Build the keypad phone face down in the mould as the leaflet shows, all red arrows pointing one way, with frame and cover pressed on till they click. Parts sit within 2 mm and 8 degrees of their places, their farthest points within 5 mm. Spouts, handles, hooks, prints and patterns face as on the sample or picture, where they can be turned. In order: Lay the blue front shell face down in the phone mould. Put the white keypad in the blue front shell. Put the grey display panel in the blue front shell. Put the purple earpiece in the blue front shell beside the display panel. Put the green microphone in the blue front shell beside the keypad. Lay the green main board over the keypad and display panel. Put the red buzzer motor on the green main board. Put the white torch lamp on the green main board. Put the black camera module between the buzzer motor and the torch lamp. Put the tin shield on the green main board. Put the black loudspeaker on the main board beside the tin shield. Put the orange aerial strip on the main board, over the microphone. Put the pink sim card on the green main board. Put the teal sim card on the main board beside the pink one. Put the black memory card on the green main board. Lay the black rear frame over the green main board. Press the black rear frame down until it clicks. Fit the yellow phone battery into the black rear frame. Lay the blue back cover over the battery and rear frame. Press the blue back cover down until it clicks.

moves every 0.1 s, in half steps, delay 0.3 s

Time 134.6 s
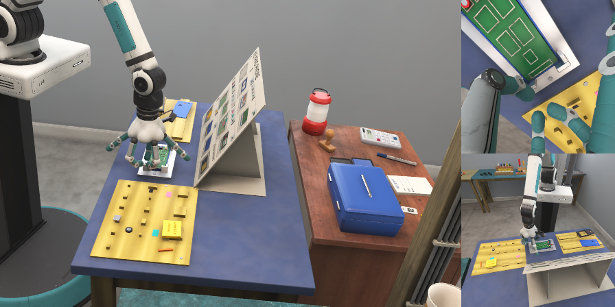C531 R463688531500600497495497400024t500479633i613464629m512516632r488516632l388463629e410545564

R481498390500504500500
R480498393
R481498396502502499500
R485500406
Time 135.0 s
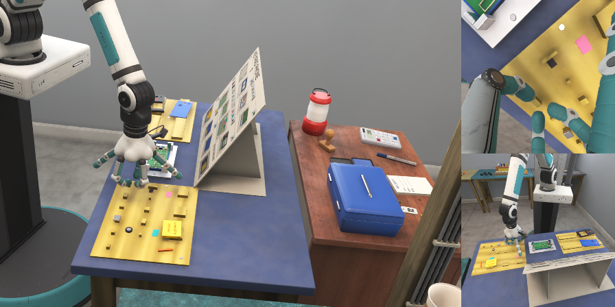C531 R459688507500600499493499400025t500479633i613464629m512516632r488516632l388463629e408550552

R487500420500502500500
R489504444
R492508465
R497506484
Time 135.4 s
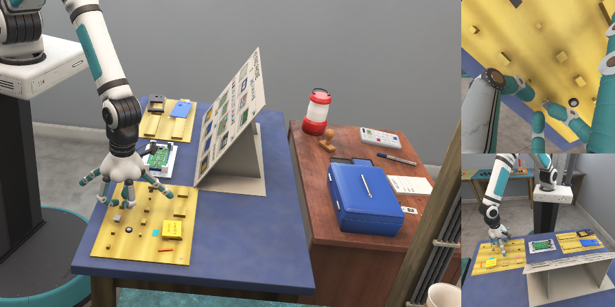C531 R456689487500600501491501400025t500479633i613464629m512516632r488516632l388463629e407556542

hold
hold
hold
hold
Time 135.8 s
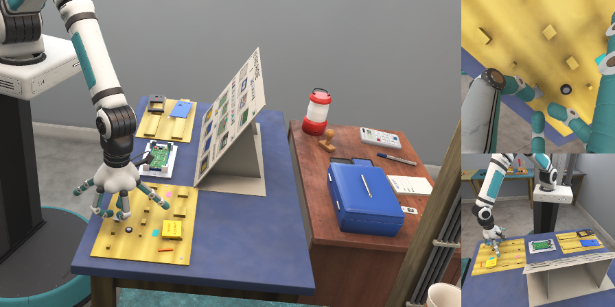C531 R455690482500600500491500400025t500479633i613464629m512516632r488516632l388463629e407558539

hold
R499498503
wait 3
R499510503
R499522503
R499526503
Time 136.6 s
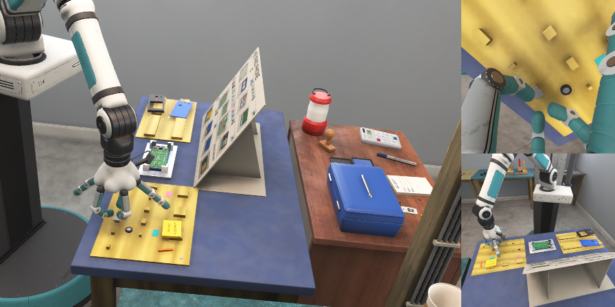C531 R455690482500600500491500400025t500479633i613464629m512516632r488516632l388463629e407558539

R496520501
R498510501
R498502501
hold
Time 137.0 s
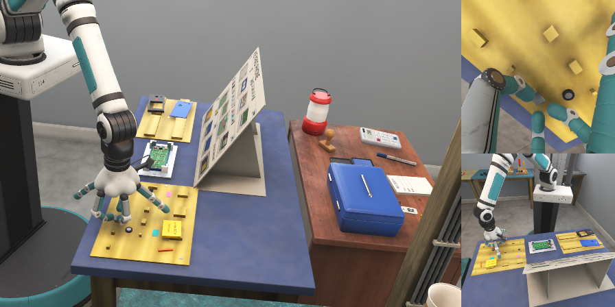C531 R455694483500600500491500400025t500479633i613464629m512516632r488516632l388463629e408560538

Rt500502500m499499500r501499500
Rt500505500m497496500r503496500
Rt500505500
Rt500505500m497496500r503496500
Rt500502500m499498500r501498500
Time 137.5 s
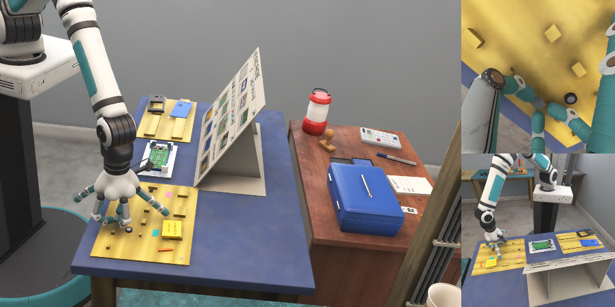C531 R455696483500600500491500400024t500480633i613464629m512516632r488516632l388463629e408561538

Rt500501498i498500502m499499498r501499498l502501502
Ri496501503m499499498l505502504
Ri496501503l506502505
Ri496501503r500499499l505502504
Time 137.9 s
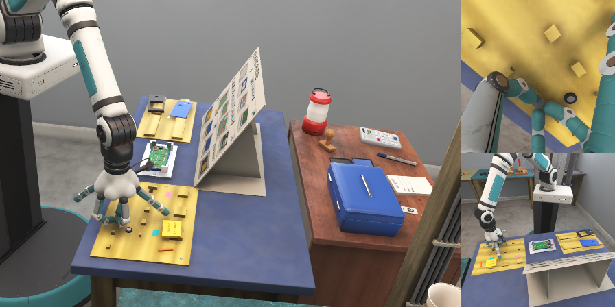C531 R455695483500600500491500400017t500484633i613464629m510514633r490513633l388463629e408561538

Ri495502504l503501503
Rl503501503
R499494503
R501478508
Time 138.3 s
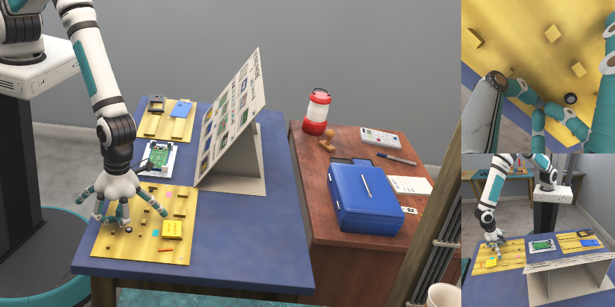C531 R455696483500600500491500400017t500484632i608465633m510514632r490513632l393466634e408561538

R502464518
R511462551499500498500i499500501l500500499
R519472585501498497500
R523484604m500499499l501500500
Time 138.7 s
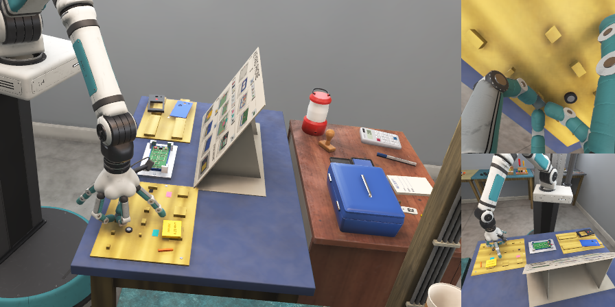C531 R455693483500600500491500400017t500484632i605466636m510514632r490513632l396466637e407558540

R523494609501496497500
R523498610501496497500
R523498610503496497500
R523498610503496497500
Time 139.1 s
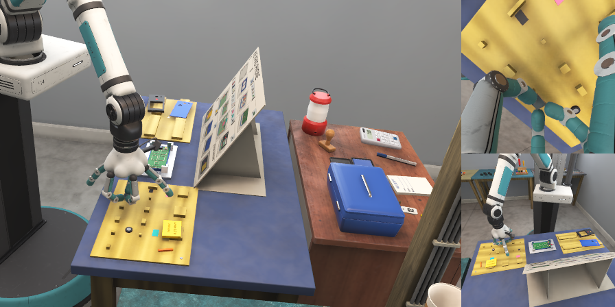C531 R460688502501600500492500400017t500484632i604466637m510514632r490513632l396466636e408550550

R523498609503496497500
R523500609503496497500
R524498608502494495500
R524498608
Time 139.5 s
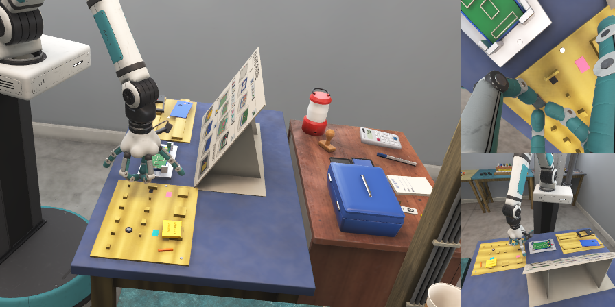C531 R465688525503600501495501400017t500484632i604466637m510514632r490513632l397466637e410546561

R522498607501496497500
R518504595
R517510579503498497500
R512518553
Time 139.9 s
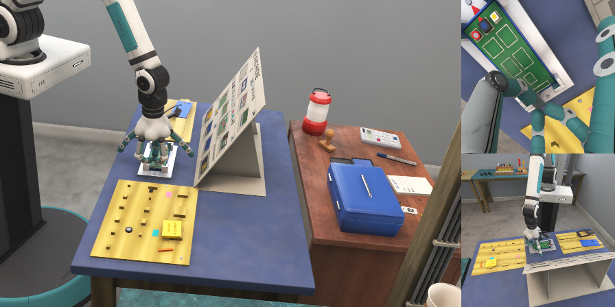C531 R471688549506600502499502400017t500484632i604466637m510514632r490513632l397466637e412543572

R503522528
R499514511
hold
R497498499
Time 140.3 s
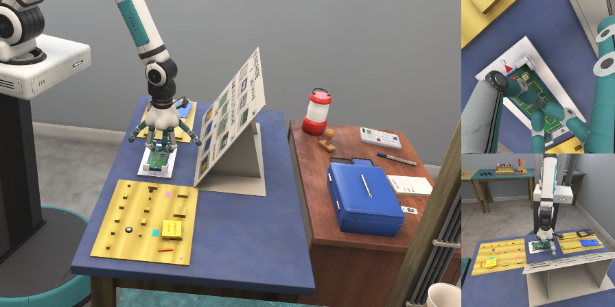C531 R474690563507600503500503400017t500484632i604466637m510514632r490513632l397466637e414544577

hold
hold
hold
R497498497
hold
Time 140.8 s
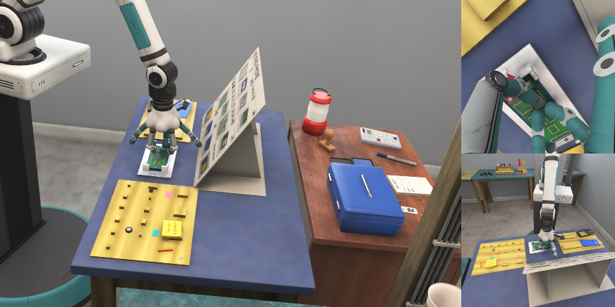C531 R474692565507600503500503400017t500484632i604466637m510514632r490513632l397466637e416545577

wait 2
R497504497
R497508497
R497506499503500501500
R497500499
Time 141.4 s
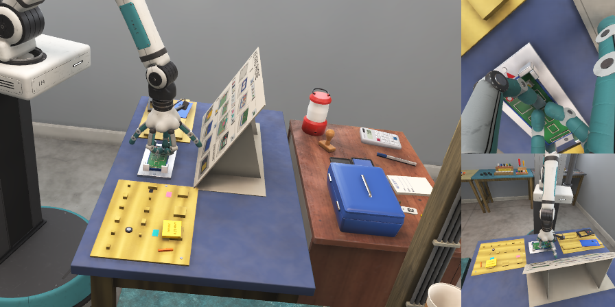C531 R474693564507600503500503400017t500484632i604466637m510514632r490513632l397466637e416545577

R497498499500500500500
hold
hold
hold
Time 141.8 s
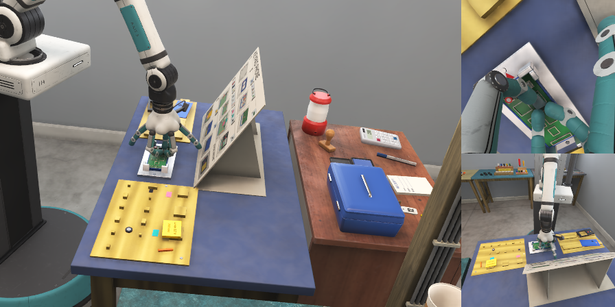C531 R474694564506600504500504400017t500484632i604466637m510514632r490513632l397466637e417546577

R497498499501502497500
hold
R496498499500500500500
R498500501
hold
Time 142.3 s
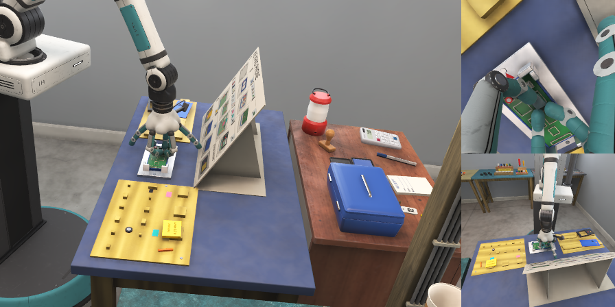C531 R474694564507600504499504400017t500484632i604466637m510514632r490513632l397466637e416546577

hold
R497496499
hold
hold
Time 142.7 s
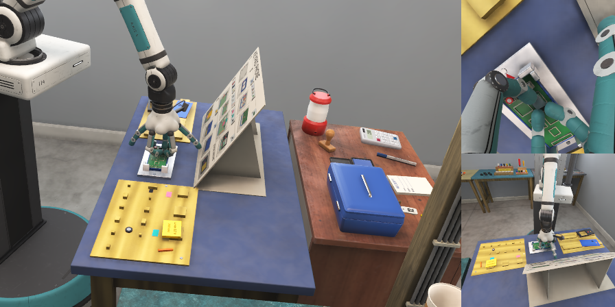C531 R474694565507600504500504400017t500484632i604466637m510514632r490513632l397466637e417546577

hold
Rt500501500r501500500
Rt500500499m500499500r500499500
Rt500499500m500501500r500501500
Rm501501500r499501500
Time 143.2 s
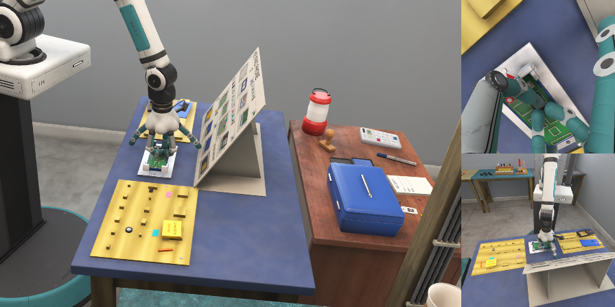C531 R474694565507600504500504400017t500484632i604466637m510514632r490513632l397466637e416546577

Rt500498500i501500499m501502500r499502500l499500499
Rt500497500i505498496m502502500r498502500l495498496
Ri507498494l493498495
Ri507498494l493498495
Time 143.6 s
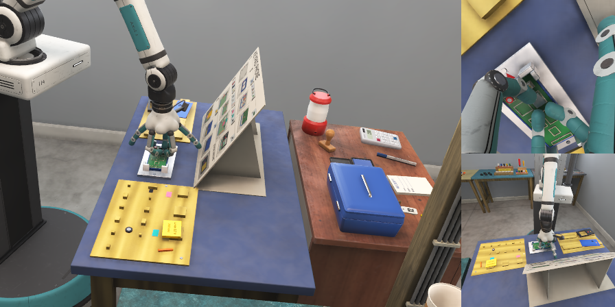C531 R474694565507600504500504400019t500483632i604466637m510514632r490514632l397466637e416546577

Rl495498496
hold
Rt500500501i502499499
Rl499500499
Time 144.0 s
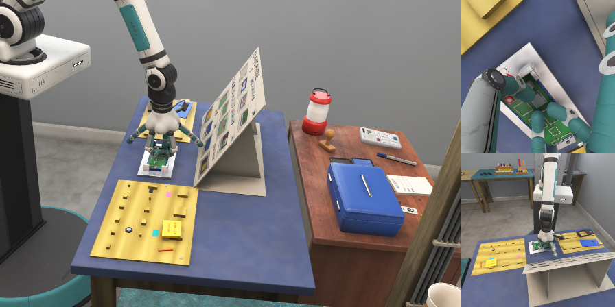C531 R474694565507600504500504400023t500480632i611464630m512516632r488516632l388464630e416546577

hold
R495496504
R491490511i501500499
R488490515501500504500
R488492515505500513500i502499498
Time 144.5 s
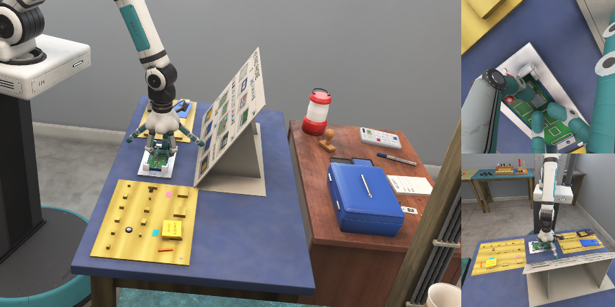C531 R474694565507600504500504400024t500480633i612464630m512516632r488516632l388463629e416545577

R492496513507498519500
R493498511506498517500
R494502506504500511500i501500499
R496504501
